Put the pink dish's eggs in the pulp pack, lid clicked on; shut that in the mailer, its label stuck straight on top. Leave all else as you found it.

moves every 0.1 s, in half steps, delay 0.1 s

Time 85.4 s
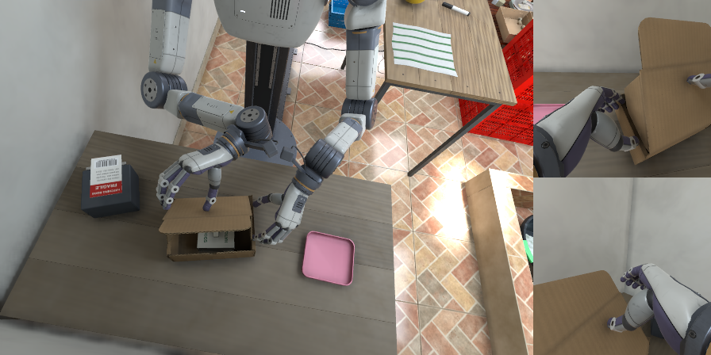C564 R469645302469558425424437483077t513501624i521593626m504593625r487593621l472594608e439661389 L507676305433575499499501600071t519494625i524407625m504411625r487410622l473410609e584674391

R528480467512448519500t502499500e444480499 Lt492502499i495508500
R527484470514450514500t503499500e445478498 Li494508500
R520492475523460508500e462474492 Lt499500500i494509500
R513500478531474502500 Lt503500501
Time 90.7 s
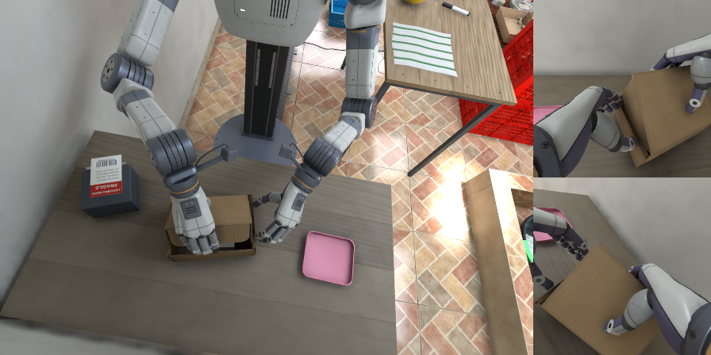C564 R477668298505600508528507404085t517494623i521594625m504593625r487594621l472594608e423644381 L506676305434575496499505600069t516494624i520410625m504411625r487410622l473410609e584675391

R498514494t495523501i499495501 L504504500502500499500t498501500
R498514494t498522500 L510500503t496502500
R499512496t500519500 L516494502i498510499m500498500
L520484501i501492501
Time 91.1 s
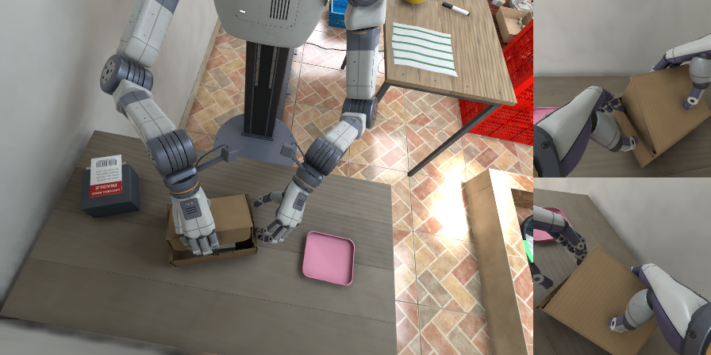C564 R477668298505600508528506404078t512501624i521594625m504594625r487594621l472594607e423644382 L507675305434575496500506600059t517494624i516428625m504411625r487410622l473410609e585675392

Rt501518500i500495500 L521480498t499501500i504484501
R499512496t501517501 L517474495500502500500i505484501
R498516494t502517501i500495500 L515468490497502499500i504490500
R497520493t502517501 L506462483497504497500i502495500
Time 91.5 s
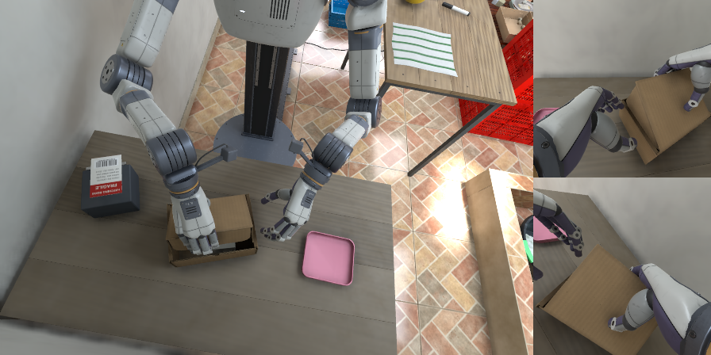C564 R477668298505600508528506404077t512502624i521594625m504594625r487594621l472595607e423644382 L511671305434575496500505600067t515495624i519416626m504410625r487410622l473410609e588673391

R497522493t502517501i500495501 L497462477497506497500
R498524494t502517501 L493466477497506497500
R498524494t502517501 L495474483497504497500
Rt502518501 L498486490
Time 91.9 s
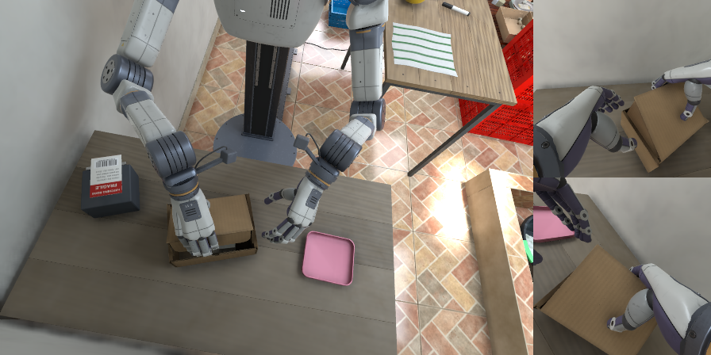C564 R477669297505600508529506404078t514500624i521593625m504594625r487594621l472595607e423644381 L512663302435576496504508600070t515496624i521411626m504410625r487410622l473410609e588670385

Rt502518501 L498498494500502500500
Rt502518501 L499502496
hold
Rt502511503i500503501m500507500r500507500l501504498
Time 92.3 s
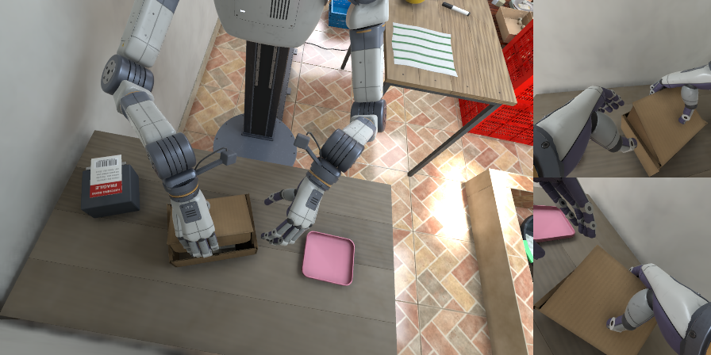C564 R477669297505600509529507404078t514500624i521593626m504594625r487594621l472595607e423644381 L511660301436576497505509599070t515496624i521411626m504410625r487410622l473410609e588668383

R499520498493498499500t502509503i499505500
R503520497493494499500t503508503i499505500l500505497
R506518498495492498500t502506502i500501500l499505497
R506516498493490499500t502504501l499503499
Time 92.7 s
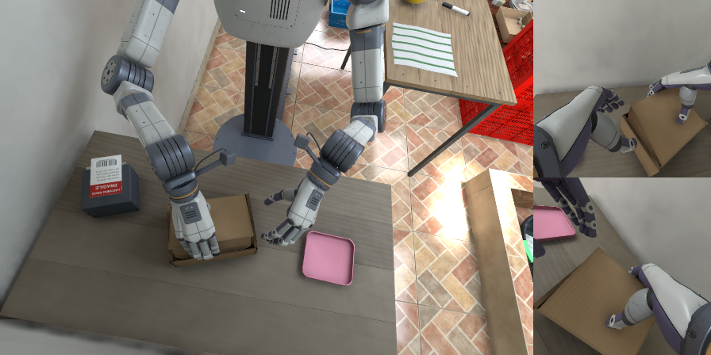C564 R477670296505600508531506405085t515501626i520602625m504600625r487600622l473598605e423644381 L511660301436576497505509599070t515496624i521411626m504410625r487410622l473410609e588668383

R507518495493492499500t502503501i501497501l499502499
R504522494t501498500m500499500r500495500l499497502
R503522492493498499500t500501500i501495501m500498500
R503520492t501504501i500494502m500497501
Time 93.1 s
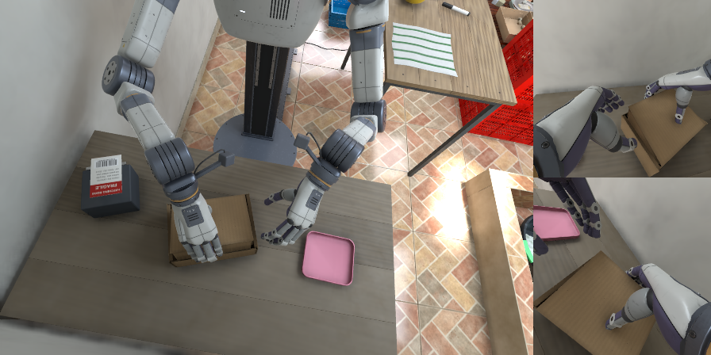C564 R478671295505600507536504407089t515497626i521602625m504600625r487598621l472599605e424644381 L511660301436576497505509599070t515496624i521411626m504410625r487410622l473410609e588668383

R502508495492502497500t501505501i500495501m500498500
R501492493490506496500t501505501r500499500l500499501
R502474484488512496500m500499500
R501462471486520497500t500503500m500501500r500503500l500502499
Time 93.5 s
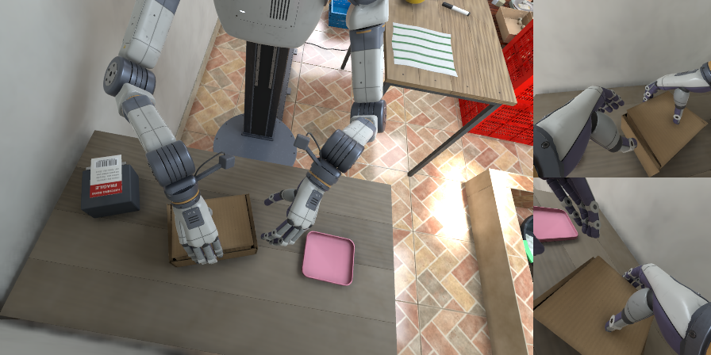C564 R478672293507600503535501406086t515497626i521597626m504598625r487596621l472596606e424645382 L511661300436576497505509599070t515496624i521411626m504410625r487410622l473410609e588668383

R502472458484528498500t500494498i500504499m500503500r500506500l500505498
R503496454484532498500e520500490
R500526468488526498500
R498542486493518499500i500502500
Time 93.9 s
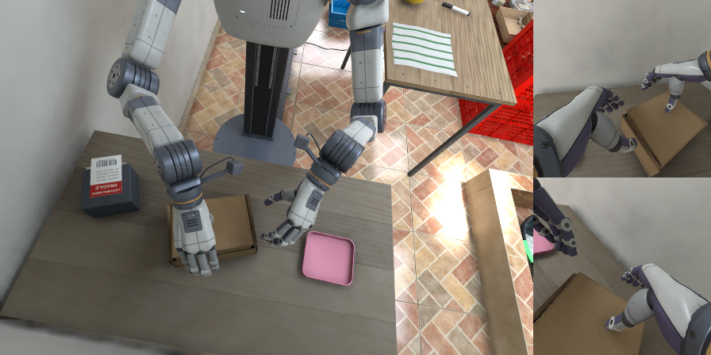C564 R479667285508599492517491402089t515496625i521599626m504600625r487600622l472599605e427644380 L511661300436576497505509599070t515496624i521411626m504410625r487410622l473410609e588669383

R497542497495512498500t500499500
R497536499496508500500
L500502500
hold
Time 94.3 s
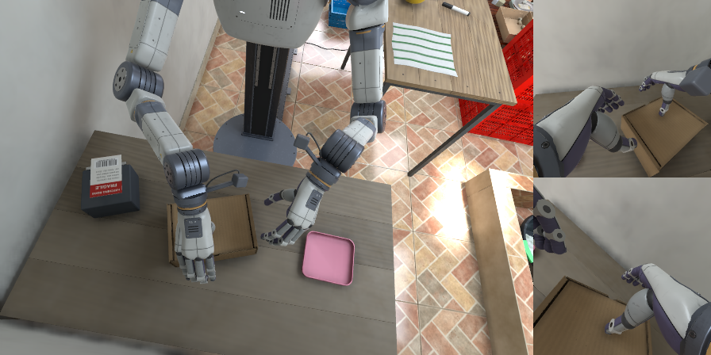C564 R479673283508599487507486401093t514492624i521601626m504601625r487601621l472600605e429648381 L511660301436576497505509599070t515496624i521411626m504410625r487410622l473410609e588669383

R498520501t502501501
Rt503501501
R499512503t502510501i500493500m500492500r500491500l500495502 Lt500492500i500507500m500508500r500508500l500508500
R499486503t501511500i500489500m500488500r500488500l500492504 L499500498495504498500t500488500i500511500m500512500r500511500l500512500
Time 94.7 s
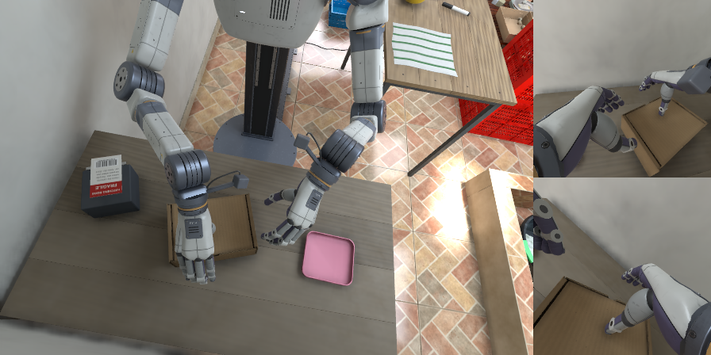C564 R479673283508599488507487401093t514493624i521601626m504601625r487601621l472600605e429647381 L511661301436576497505509599070t515496624i521411626m504410625r487410622l473410609e588669383

R494460507496500500500i500490499m500488500r500488500 L499500498488510496500t500488500i500511500m500512500r500511500l499511500
R478442526487502501500t500508499i500491499m500488500r500488500l500490503 L500500500483516496500t500489500i500512500m500512500r500512500l499511500
R458450551481504501500t500510500i500489500m500488500r500488500l500484501 L500500504481518495500t500490500i500512500m500512500r500512500l500512500
R439478574477506503500t500512500i500487500m500488500r500488500 L498498505480518493500t500491500i500512500m500512500r500512500
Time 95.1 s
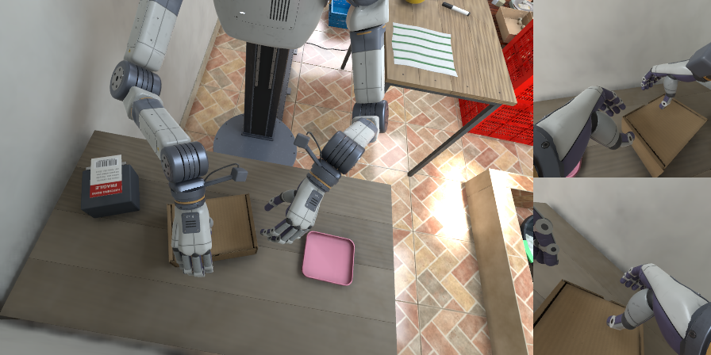C564 R477666285507598484506484401068t515504624i521588625m504587625r487587622l472591609e426647382 L511661300437577495512516598044t515483625i521423626m504424625r487423622l472423609e590668383

R439500572479504502500t500511500i500488500m500488500r500488500l500489500 L499498503483516494500t500491500i500506500m500505500r500506500
R464506545487502501500t500510500i500489500m500495500r500495500l500495500 Lt500496500i500504500m500504500r500504500
R490504513t500510500i500495500m500495500r500495500l500495500 Lt500496500
Rt500503500i500496500m500497500r500497500 Lt500497499i500504499m500503499
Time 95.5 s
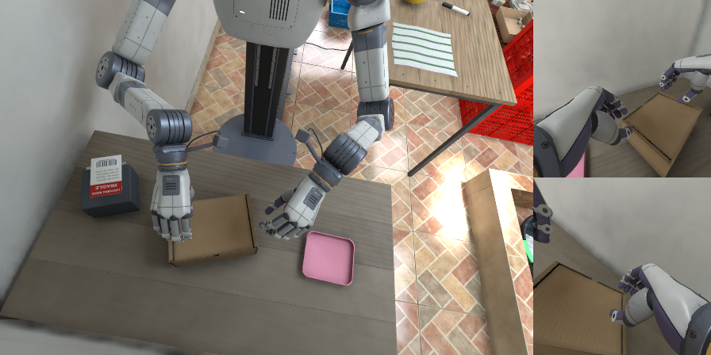C564 R466663297506595470503470405041t515517625i521573625m504573625r487573622l472575609e413654395 L511660301439579493523526594024t515473625i521434626m504434625r487434622l473433609e593667384

Rt500504500 L502502499498500501500t500498500i500501500m500501500
Rt500503499i500497499 L498500501
Rt500501500i501500500m500499500 L498500501500500500500
Rt500501500
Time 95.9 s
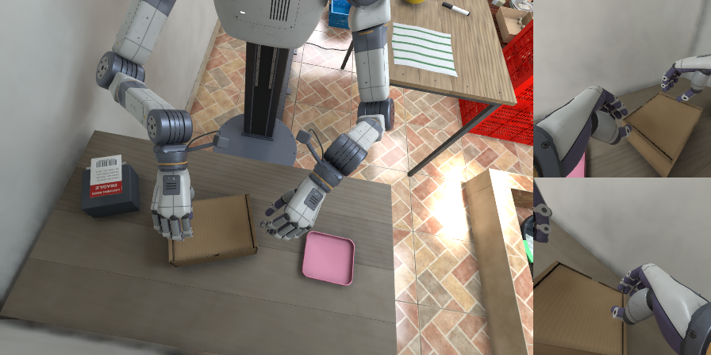C564 R466664297506595470503470405030t515524624i521568625m504570625r487570622l472572609e413654395 L511660301439579492523527593020t515471625i521436626m504436625r487435622l473433609e593667384

hold
R501498502 L501500502
R501496504 L501498504
R501498504
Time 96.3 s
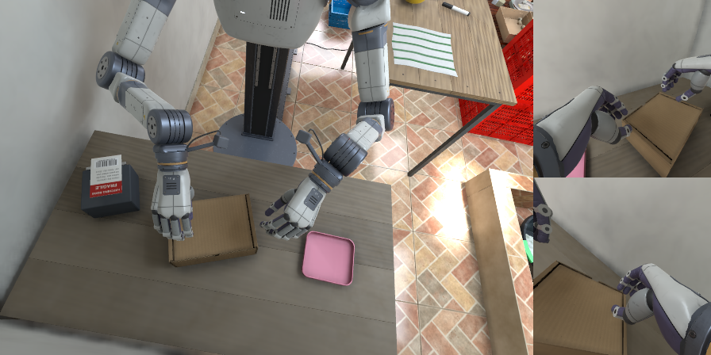C564 R466664297506595470503470405030t515524624i521569625m504569625r487570622l472572609e413654395 L511661301439579492523527594020t515470625i521436626m504436625r487435622l473433609e593667384

L501500502
hold
hold
R500500500
Re522520506
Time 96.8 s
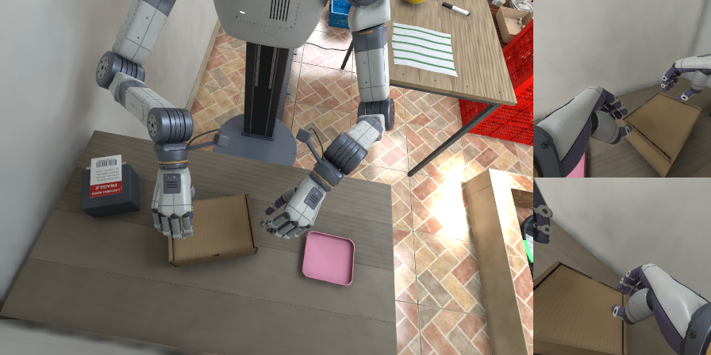C564 R466663298506595470503470405030t515524624i521569625m504569625r487570622l472572609e413654396 L511660301439579492523527594020t515470625i521436626m504436625r487435622l473433609e594667384

Re546540512
Re559548513
Re563544511
Re565540511
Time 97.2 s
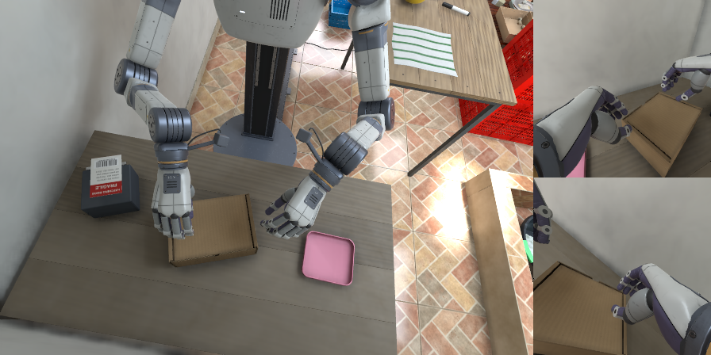C564 R466663298506595471503470405030t515524624i521569625m504569625r487570622l472572609e420661397 L511660301439579492523527594020t515470625i521436626m504436625r487435622l473433609e594667384

Re548526507
hold
hold
hold
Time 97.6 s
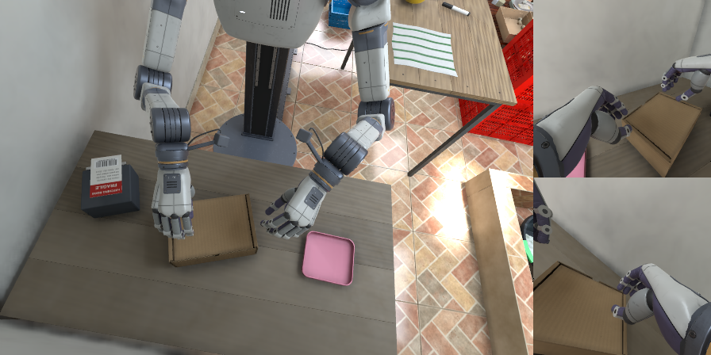C564 R466663298506595471503470405030t515524624i521569625m504569625r487570622l472572609e430666399 L512660301439579492523527594020t515470625i521436626m504436625r487435622l473433609e594667384

R471506535490502502500 L500500500492508497500
R442512571479506502500 L501500502483516496500
R426514590473506502500 L500498504479518496500
R426512590473506502500 L498498505478518494500
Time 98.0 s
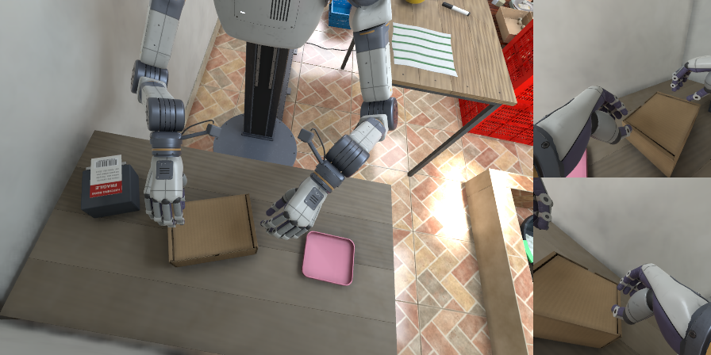C564 R458665307504592461501461408030t515524624i521569625m504569625r487570622l472572609e425670408 L512660301440580491530533589020t515470625i521436626m504436625r487435622l473433609e596667384

R429514587473506502500 L498498501480518493500
R430516584475506502500 L500500500481518495500
R430514584475506502500 L501500502481518495500
R429514587474506504500 L501500502479518496500
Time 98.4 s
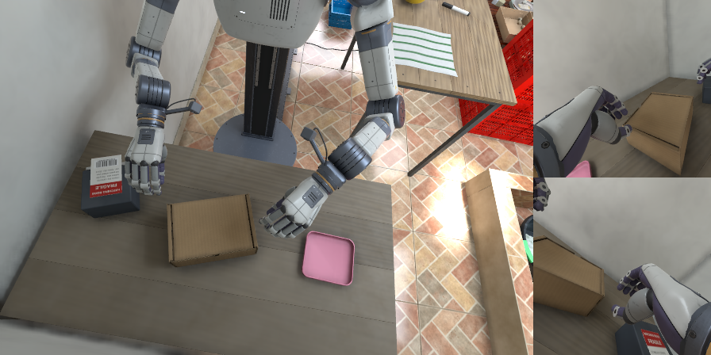C564 R443667325501583444498444417030t515524624i521569625m504569625r487570622l472572609e414676437 L511660302442581486543544579020t515470625i521436626m504436625r487435622l473433609e599664384

R431514586474506504500 L501498502479518496500
R430516584475506502500 L501500502481518495500
R430516584475506502500 L500500500480518493500
R430518584475506503500 L498500501480518493500
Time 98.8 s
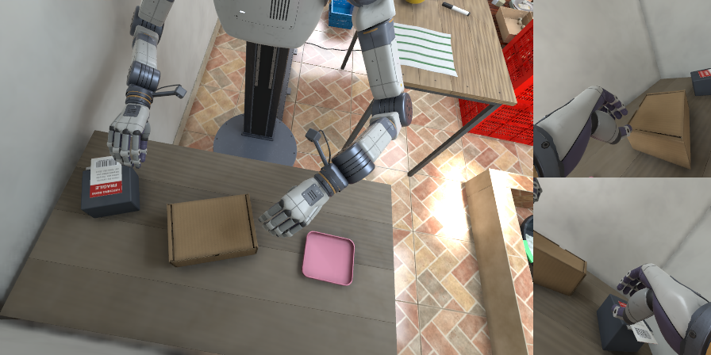C564 R428669342497570429496429430030t515524624i521569625m504569625r487570622l472572609e412672469 L512660302443580482555553565020t515470625i521436626m504436625r487435622l473433609e603662384

R429518587474508504500 L499500503481520495500
R431518580473508502500 L501500502481518495500
R439526553477506501500 L501500502479518496500
R446534522481504501500 L499500503481518495500
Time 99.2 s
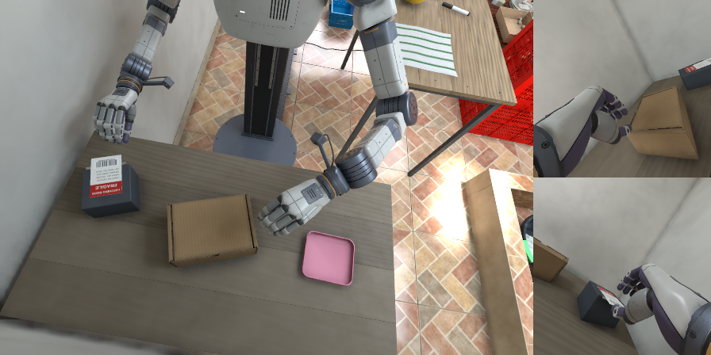C564 R413672359491555417495417445030t515524624i521569625m504569625r487570622l472572609e424667492 L511660302444580477565559548020t515470625i521436626m504436625r487435622l473433609e605660383

R465532488 L498500501483516494500
R485524469 L499500498487512494500
R498516473 L500502500493508499500
R499508487 L500502500496504500500
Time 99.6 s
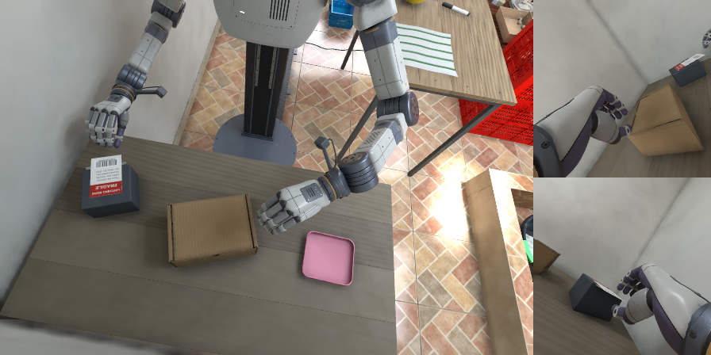C564 R407678356490550414494413450030t515524624i521569625m504569625r487570622l472572609e428670490 L511660302445579474571561534020t515470625i521436626m504436625r487435622l473433609e605659382

L501500502
hold
L500500500
hold
R499500498t500505500i500495500m500495500r500495500l500495500
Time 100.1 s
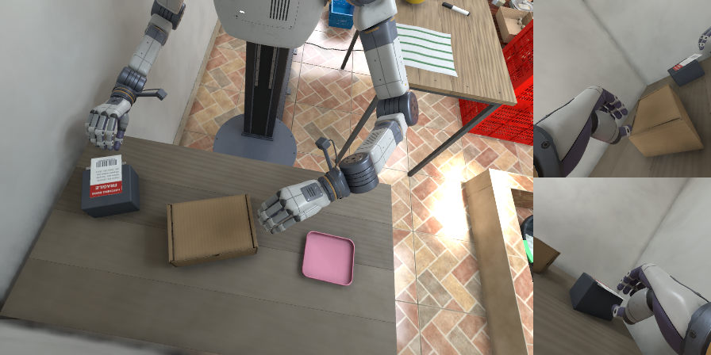C564 R407679356490550414494413450030t515524624i521569625m504569625r487570622l472572609e427671489 L511660302444579474572562532020t515470625i521436626m504436625r487435622l473433609e605659382

R498500490
R498500479t500505500i499495500m500495500r500495500l500495500
R497500467t500505500i499495500m500495500r500495500l500495500
R496500463t500504500i500495500m500495500r500495500l500495500
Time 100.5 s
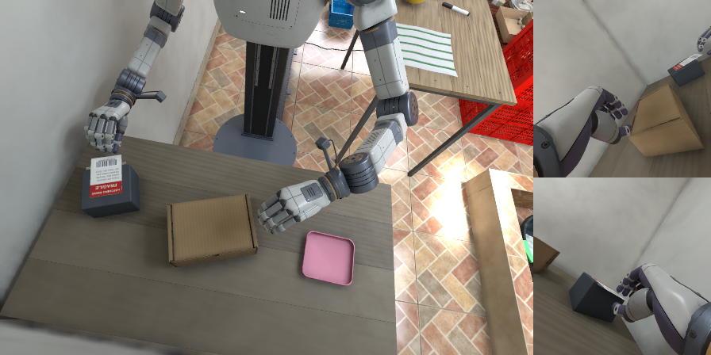C564 R406679353490550414494413450020t515529624i521564625m504564625r487564622l472567609e427672487 L511660302444579474572562532020t515470625i521436626m504436625r487435622l473433609e605659382

R497500465t500504500i500495500m500495500r500495500l500495500
R498500473500502500500t500504500i500495500m500495500r500495500l500495500
R498500486t500505500i500495500m500495500r500495500l500495500
Rt500505500i500495500m500495500r500495500l500495500
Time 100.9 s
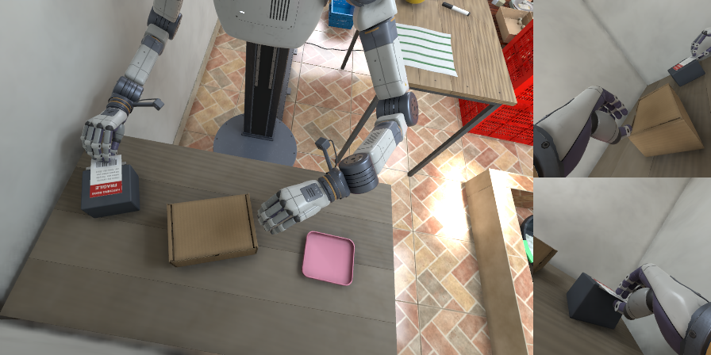C564 R406679346490550414494413450009t515534624i521558626m504558626r487558622l472560609e425674480 L511660302444579474572562532020t515470625i521436626m504436625r487435622l473433609e605659382

Rt500505500i500494500m500494500r500495500l500495500
Rt500505500i500494500m500499500r500495500l500495500
Rt500506499i500499499
Ri500496498m500497498r500494500l500494500
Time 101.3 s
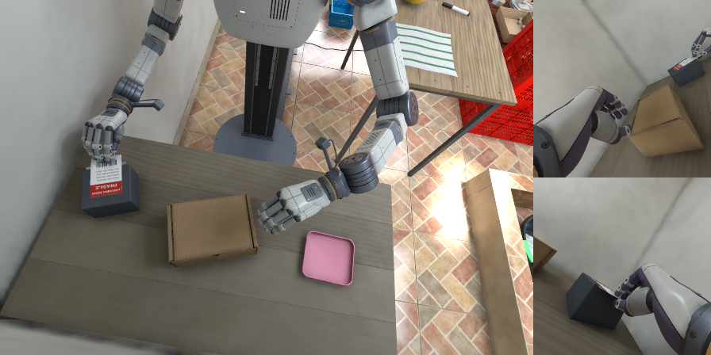C564 R406678346490550414494413451003t515537625i521554627m504555626r487552622l472554609e425675480 L511660302444579474572562532020t515470625i521436626m504436625r487435622l473433609e605659382

Rt501509497i499494498m500495498r501498499
R499500498i499494498r501497499
R499496498t501510497r501497498
R499476498i500495498r500498499
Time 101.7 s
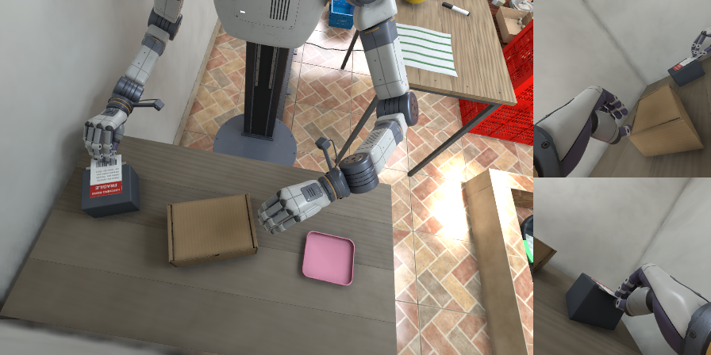C564 R406678346489550414494413451000t515538625i521553626m504554626r487551622l472549609e425675479 L511660302444579474572562532020t515470625i521436626m504436625r487435622l473433609e605659382

R500450500
R502422499
R507406497i500496499
R530410484t500506498
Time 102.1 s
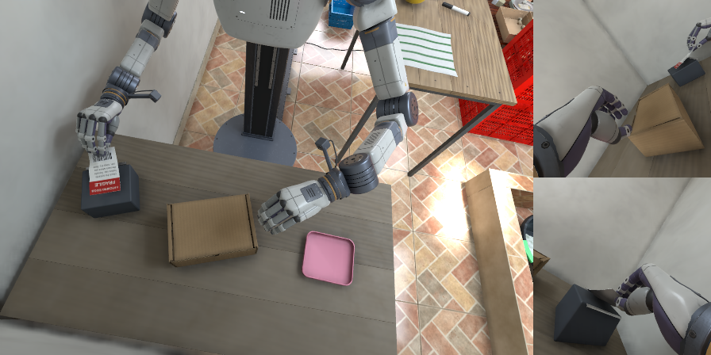C564 R406666346490550414494414450000t515541624i521552625m504552625r487550621l472549609e421673480 L511660302444579474572562532020t515470625i521436626m504436625r487435622l473433609e605659382

R554428468
R575456457
R587480450498502501500
R591492448
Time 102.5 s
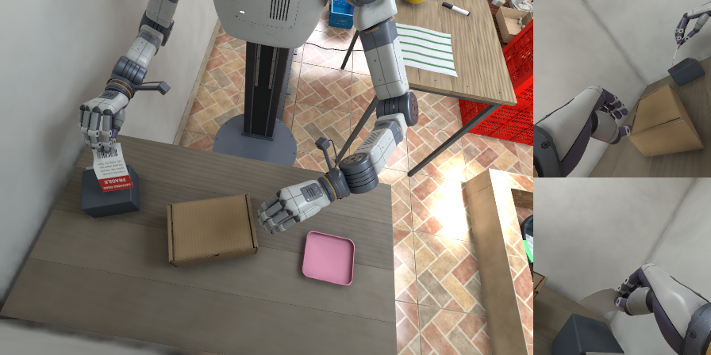C564 R418653339489550414494414450000t515540624i521552626m504552625r487550621l472549609e419675472 L511660302444579474572562532020t515470625i521436626m504436625r487435622l473433609e605659382

R593496447500502500500
R591498448e576530433
R591498448e580522435
R591498448500500500500e588516441
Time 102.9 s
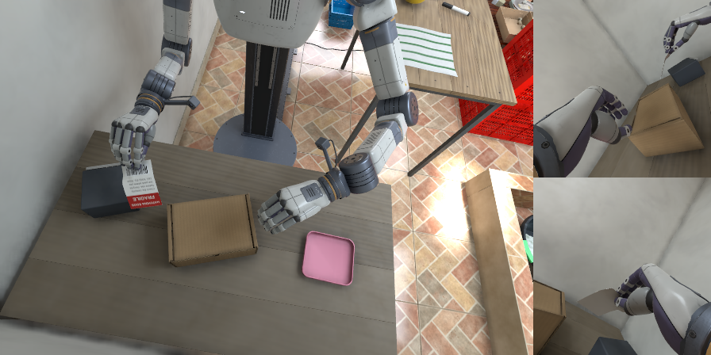C564 R438652328488550414493413451000t515540624i521552626m504552625r487550621l472549609e436684457 L511660302444579474572562532020t515470625i521436626m504436625r487435622l473433609e605659382

R594496449500502500500e597510441
R592496450e586502446
R591496448e564496446
R591498448500500500500e547494445
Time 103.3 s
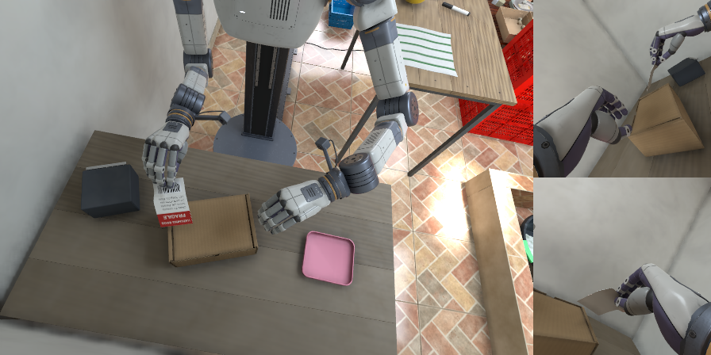C564 R457652317487550414492413450000t515540624i521552626m504552625r487550621l472549609e455686445 L511660302444579474572562532020t515470625i521436626m504436625r487435622l473433609e605659382

R587498450500502500500e534492445
R575498457e519490451
R560496467e505492459
R534498482e493496473
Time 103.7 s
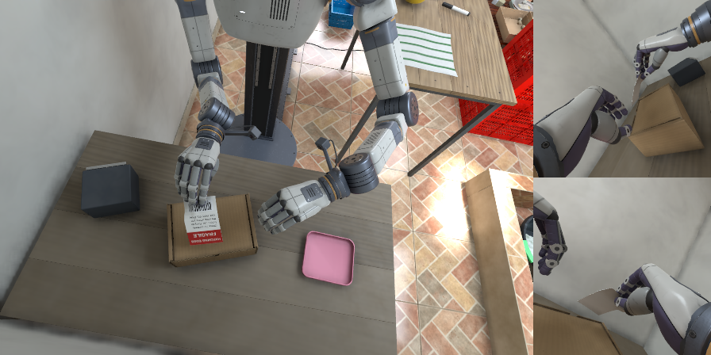C564 R475651307486550415492413451000t515540624i521552626m504552625r487550621l472549609e464684433 L511660302444579474572562532020t515470625i521436626m504436625r487435622l473433609e605659382

R514500492e488498486
Re489500494
R500500500
hold
